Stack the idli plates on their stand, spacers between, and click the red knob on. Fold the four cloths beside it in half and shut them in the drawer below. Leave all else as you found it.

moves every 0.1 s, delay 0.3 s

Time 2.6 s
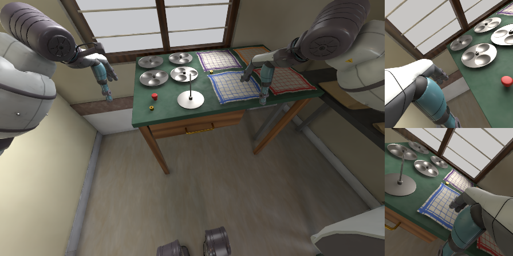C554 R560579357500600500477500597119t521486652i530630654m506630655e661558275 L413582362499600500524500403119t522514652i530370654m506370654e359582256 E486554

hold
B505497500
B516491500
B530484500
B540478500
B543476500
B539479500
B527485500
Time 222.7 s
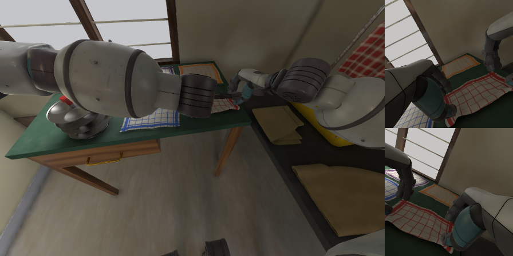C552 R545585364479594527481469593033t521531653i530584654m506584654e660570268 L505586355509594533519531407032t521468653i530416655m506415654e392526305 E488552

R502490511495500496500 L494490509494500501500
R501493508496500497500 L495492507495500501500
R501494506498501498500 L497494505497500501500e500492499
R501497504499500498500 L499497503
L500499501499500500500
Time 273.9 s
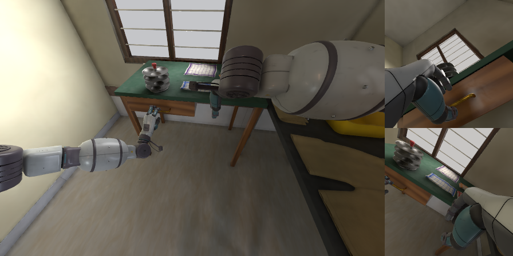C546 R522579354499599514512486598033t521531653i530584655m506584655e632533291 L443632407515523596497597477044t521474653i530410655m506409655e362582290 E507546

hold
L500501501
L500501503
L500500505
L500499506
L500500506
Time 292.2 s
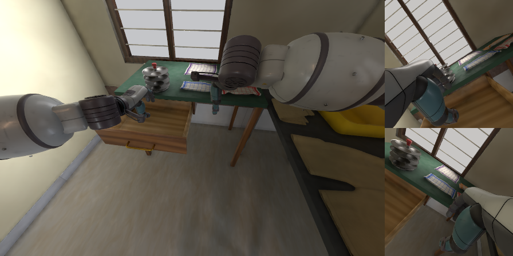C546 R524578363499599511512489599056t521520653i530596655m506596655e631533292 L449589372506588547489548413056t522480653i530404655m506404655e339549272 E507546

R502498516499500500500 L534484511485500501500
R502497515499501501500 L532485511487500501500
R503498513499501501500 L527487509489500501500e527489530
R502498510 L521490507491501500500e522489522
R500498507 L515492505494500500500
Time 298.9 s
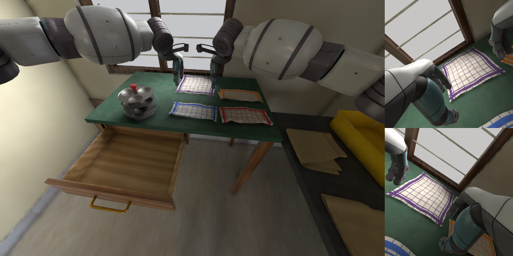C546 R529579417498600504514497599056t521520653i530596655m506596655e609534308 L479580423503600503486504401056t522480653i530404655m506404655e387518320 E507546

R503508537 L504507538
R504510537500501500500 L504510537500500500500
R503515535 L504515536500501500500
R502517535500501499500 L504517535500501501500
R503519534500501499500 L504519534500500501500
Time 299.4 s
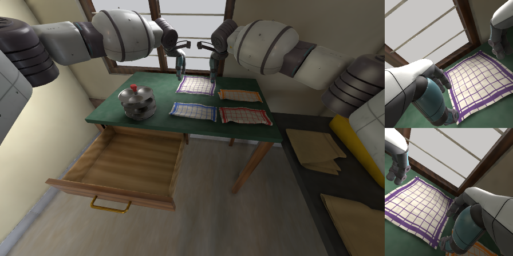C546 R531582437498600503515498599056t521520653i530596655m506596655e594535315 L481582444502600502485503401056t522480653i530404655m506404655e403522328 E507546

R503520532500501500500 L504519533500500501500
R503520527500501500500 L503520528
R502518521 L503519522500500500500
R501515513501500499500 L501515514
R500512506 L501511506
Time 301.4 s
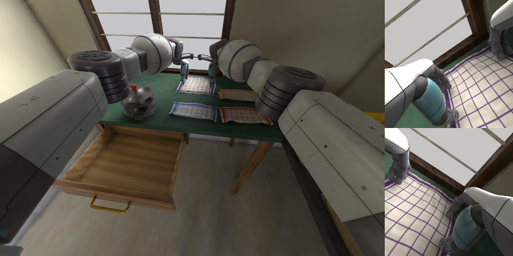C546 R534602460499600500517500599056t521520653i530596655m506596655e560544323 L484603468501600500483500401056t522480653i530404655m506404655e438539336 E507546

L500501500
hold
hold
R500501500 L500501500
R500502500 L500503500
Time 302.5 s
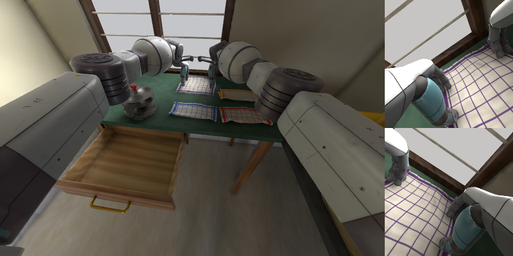C546 R534604461499600501517499599056t521520653i530596655m506596654e559545323 L484605468501600500483500401055t522480653i530404655m506404655e438540336 E507546

hold
hold
Rt500502500i499498499m500498500 Lt500499500i500502500m500502500
Rt500505500i500494499m500495500 Lt500495500i500505500m500505500
R500506500i500495500 Li500505500
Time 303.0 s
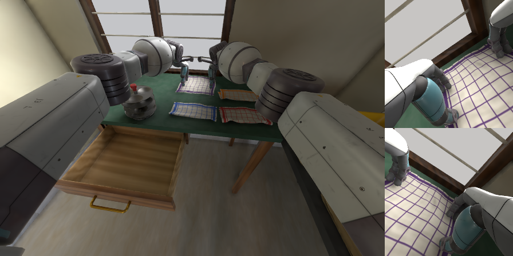C546 R534604461499600501517499599056t521520653i530596655m506597654e559545324 L484605468501600500483500401056t522480653i530404655m506404654e438541336 E507546

Ri500496500m500495500 L500506500i500505500m500501500
Rt500505500i500496500m500495500 Lt500495500i500505500m500499500
Ri500496500 Li500505500
Rt500505500i500496500m500495500 L500505502t500495500i500506500
Rt500505500i500496500m500495500 L500506502t500495500i500506500
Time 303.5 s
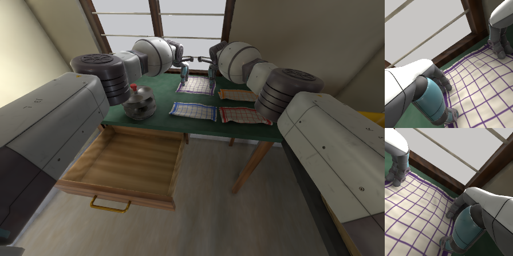C546 R534604461499600501517499599050t521522653i530590654m506593654e559545324 L484605468501600500483500401050t521478653i530411655m506405655e438541337 E507546

Rt500506500i500496500m500495500 Lt500494500i500507500
Rt500507500i500496500m500495500 Li500502500
Ri500496500m500495500 Lt500494500i500502499
Rt500508499i500496500m500495500 Lt500494500
Rt500508499i500496500m500495500
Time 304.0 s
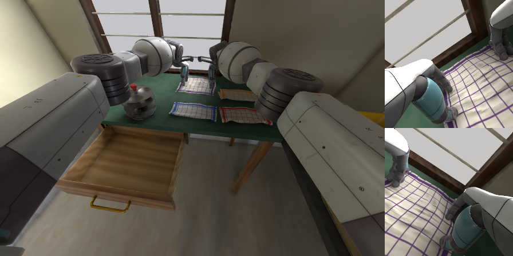C546 R534604461499600500517500599042t521523654i530584654m506587655e559545324 L484605468501600500483501401044t521474654i530415656m506405655e438541337 E507546

Rt500508499i500496500m500495500 L500506502t500494500
Rt500506500i500495500m500495500 Lt500493499
Rt500505500i500495500m500494500 Lt500492499
Rt500505500i500495500
R500507501t500506500i500495500m500494500
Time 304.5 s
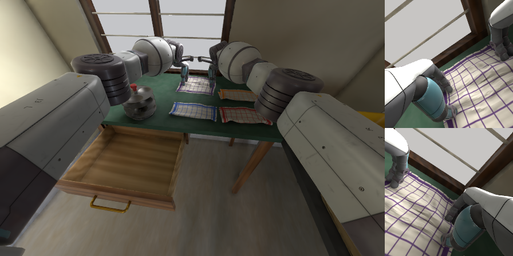C546 R534604461499600501517499599030t521530653i530579655m506582655e559545324 L484605468501600499483500401040t521472654i530417655m506405655e439541337 E507546

Rt500506500i500494500m500494500 Lt500493499
Rt500508500i500494500m500494500
Rt500509499i500493499m500494499 Lt501493499
R500507501t500508499i500498499m500494499
Rt500507499m500494499
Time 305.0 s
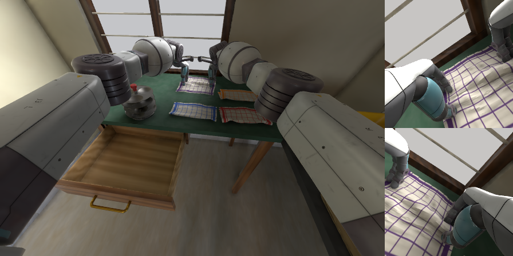C546 R534604461499600501517500599019t521534654i530572655m506574655e559545324 L484605468501600499483500401038t521470654i530417655m506404655e439541337 E507546

Rt500505500m500495500 Lt500497499
Rt500505500m500495500 Lt501495499i500502500m500501500
Rt500506500m500498500 Lt501491498i500504499m500503499
Rt500507500m500500499 L499505502t501486497i500507498m500504499
R500506501t500508499 Lt502480495i500510497m500506499
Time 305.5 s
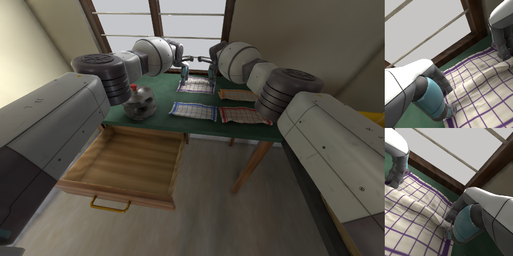C546 R533604461499600501517499599005t521543654i530570655m506566655e559545324 L484605468501600499483500401037t521469654i529417655m506405655e439541337 E507546

R501505501t501509499 L500503502t502482495i500510497m500505499
Rt501507498i500499499 L500503502m500506499
R501504502t501513496i500494498m500497499 Lt500494498i500505499m500505499
Rt502520493i500490497m500495498 L500503501t500495499m500504500
R500503501t503524491i499486495m500493497 Li500505499m500504500
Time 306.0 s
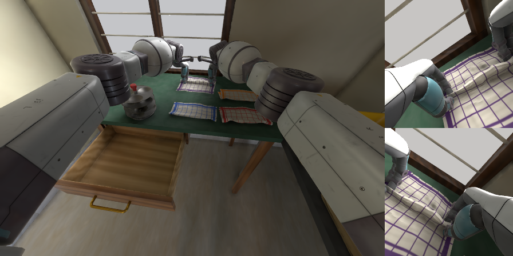C546 R533603460499600500517500599001t521547655i530570655m506566654e559545324 L484605468501600500483500401008t523448649i529429651m506410653e438541336 E507546

Rt503523491 Lt500494498m500504500
Lt500493498i500507499m500505500
hold
Lt500492498i500507498
R501503501 Lt501491497i500508497m500504499
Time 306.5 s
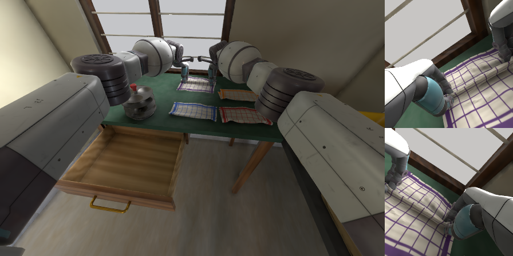C546 R533604461499600500517500599000t520551653i529569654m505564653e559545323 L484606468501600500483501401006t523448649i530429652m506414653e438541336 E507546

Lt501490497i500509497m500504499
Lm500503500
Li499510497
Lt500490496i499511497m500502500
R501504501 Lt500489496
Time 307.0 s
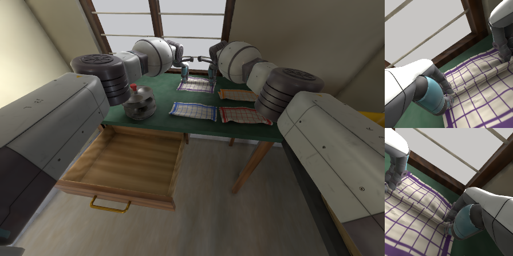C546 R533604461499600500517500599000t520551653i529569654m505564653e559545323 L484605468501600500483501401003t523447650i530429653m506419652e438541336 E507546

Li500512496m500502500
Lt501488496
Lm500502500
hold
Lt501487495i499513495
hold
R501502501 L500502500
R501499500 L500498500500500500500
R501493500501500500500 L500492500
R500484499502499500500 L500483499501500500500
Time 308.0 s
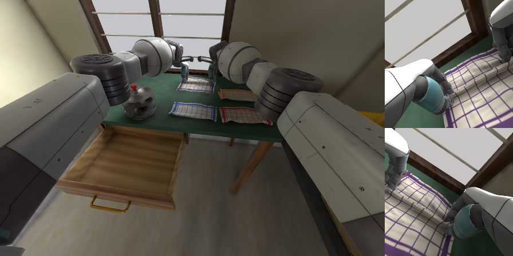C546 R533604461499600500517500599000t520551653i529569654m505564653e559545324 L484605468501600500483501401001t523447651i530429654m506423652e438541336 E507546

R500477498503499500500 L500476497502500499500
R499474497503500500500 L500474496502500499500
R500474496503500500500 L499473496502500499500
R499475495503499500500 L500474494503499499500e480481498
R501475495503499500500 L500475493503499499500
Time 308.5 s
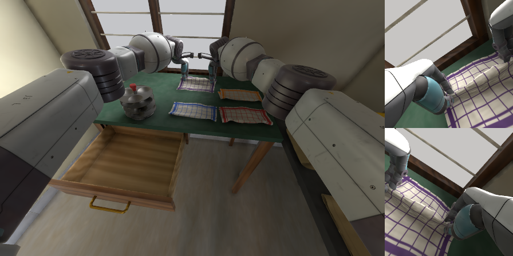C546 R533598460499600503516497599000t520551653i529569654m505564653e565542323 L484599467502600502483502401000t523447651i530429654m506423652e433537336 E507546

R500474493503499500500 L500473492503499499500
R500476491503499500500 L499474490503499499500
R500477490503499500500 L499475488503499499500
R499477488503499500500 L499478486503499499500
R499479485503499500500 L498479483503499499500e475483492
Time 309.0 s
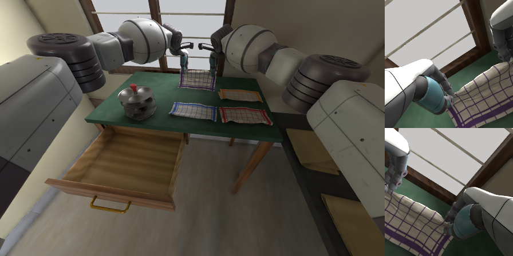C546 R533584458499600509515491598000t520551653i529569654m505564653e575536321 L484585465503600507485508401000t523447651i530429654m506423652e423529334 E507546

R499482481502499500500 L498482480502499499500
R498485478501499500500 L498484477
R498488477501499500500 L497488476501500500500
R498492477501499500500 L496491475501500500500
R498493477 L497493476e478490490
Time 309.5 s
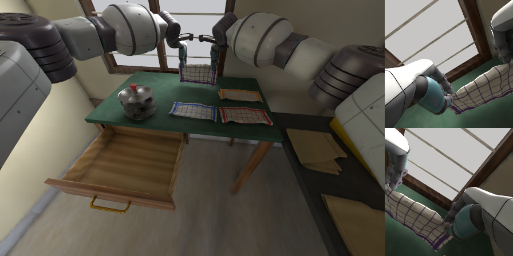C546 R533572451500599515513485598000t520551653i529569654m505564653e588531317 L483573457504599514487514402000t523447651i530429654m506423652e410520330 E507546

R497494479500499500500 L498493479500499500500
R498495483 L498495482500499500500
R499496489 L498496488
R499498493 L499499492
hold
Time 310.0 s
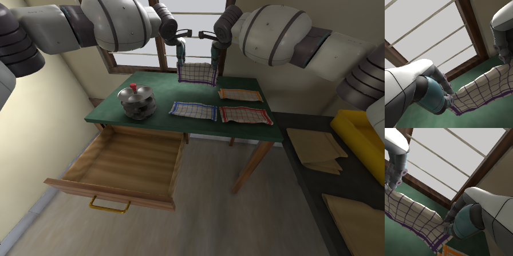C546 R531567438500598518512483598000t520551653i529569654m505564653e600529312 L482567444504599516488517402000t523447651i530429654m506423652e398515325 E507546

L500500500
hold
hold
hold
hold
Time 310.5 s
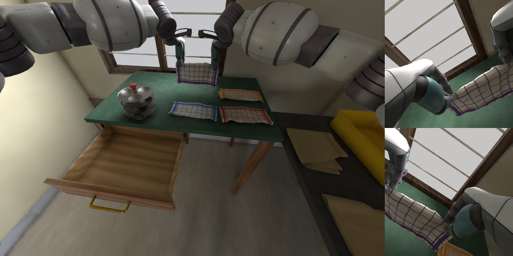C546 R531565435500598517512483598000t520551653i529569654m505564653e602528311 L481566440504599516488517402000t523447651i530429654m506423652e395514323 E507546

hold
hold
hold
hold
B498500500
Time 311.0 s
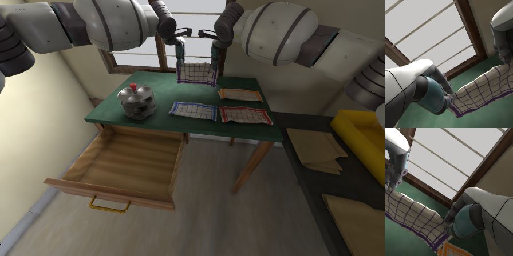C546 R531566435500599517512483598000t520551653i529569654m505564653e602528311 L481566440504599516488516402000t523447651i530429654m506423652e395514323 E507546

B487500500
B472500500
R500496496501500500500 L499496496501500500500 B459500500
B456500500
B463500499
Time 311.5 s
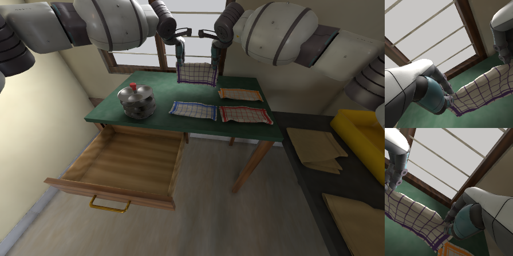C546 R531566434499599517512484598000t520551653i529569654m505564653e602528310 L481566440504599515488516402000t523447651i530429654m506423652e395514322 E507546

B479500499
L501508506
hold
hold
hold
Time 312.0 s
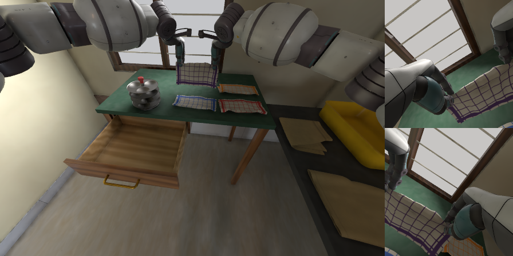C546 R531564435500598519512482598000t520551653i529569654m505564653e603528313 L481564440504598517488518402000t523447651i530429654m506423652e395514326 E507546

hold
hold
hold
hold
hold
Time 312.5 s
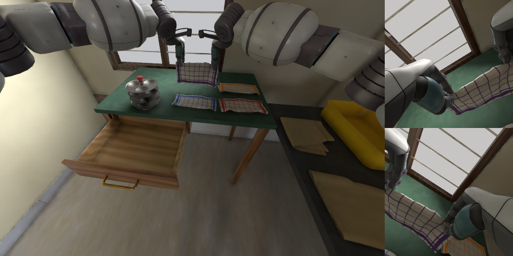C546 R531565435499598518512483598000t520551653i529569654m505564653e602528312 L481565440504599516488517402000t523447651i530429654m506423652e395514324 E507546

hold
hold
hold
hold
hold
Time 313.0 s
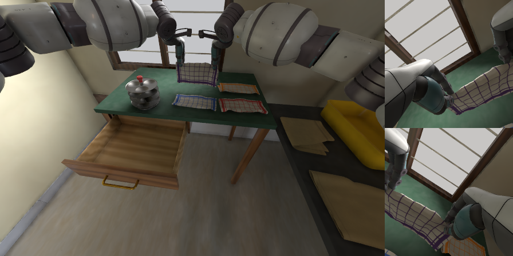C546 R531566435499598517512483598000t520551653i529569654m505564653e602528311 L481566440504599516488517402000t523447651i530429654m506423652e395514323 E507546

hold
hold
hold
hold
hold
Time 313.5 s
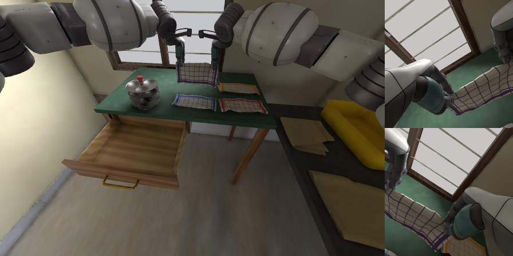C546 R531566435499598517512483598000t520551653i529569654m505564653e602528311 L481566440504599516488517402000t523447651i530429654m506423652e395514323 E507546

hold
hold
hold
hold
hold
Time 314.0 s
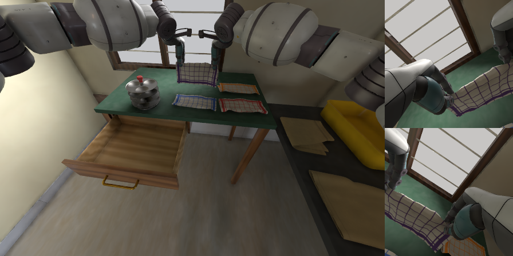C546 R531566435499598517512483598000t520551653i529569654m505564653e602528311 L481566440504599516488517402000t523447651i530429654m506423652e395514323 E507546

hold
R499500494 L499500494
R498500487 L497501487
R496500478 L495500478
R494500470 L495500470
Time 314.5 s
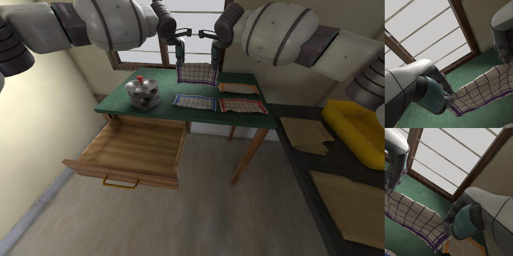C546 R531566435499598517512483598000t520551653i529569654m505564653e602528311 L481566440504599516488517402000t523447651i530429654m506423652e395514323 E507546

R493501464 L493500465e476496486
R494501462 L493501463e475495484
R493501462 L493501462e476496484
R493501462 L492503461e476499484
R493500462 L492500462e476499483
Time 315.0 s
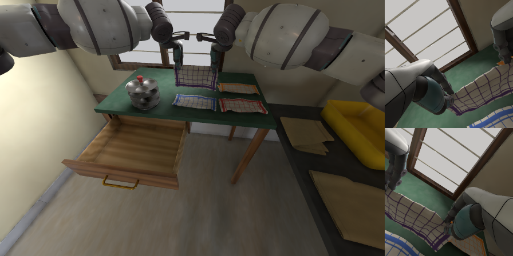C546 R528566422499598518512482598000t520551653i529569654m505564653e610528307 L479566427504598517489517402000t523447651i530429654m506423652e385514318 E507546

R493501460 L492501461e479498484
R493502461 L492502461
R493500462 L493501462
R493502461 L492503462499500500500
R493501461 L492502462e482499483
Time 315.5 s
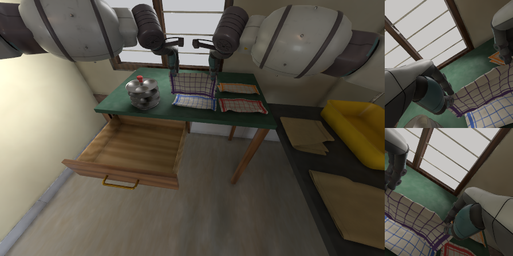C546 R525567401499598518512482598000t520551653i529569654m505564653e618527302 L475567406505598517489518402000t523447651i530429654m506423652e372513309 E507546

R493501461 L492502462e481498482
R493500462 L492501461e483501483
R492500462 L492501462e483502483
R491502462 L490502462e483502482
R487501465 L486502465e481502479
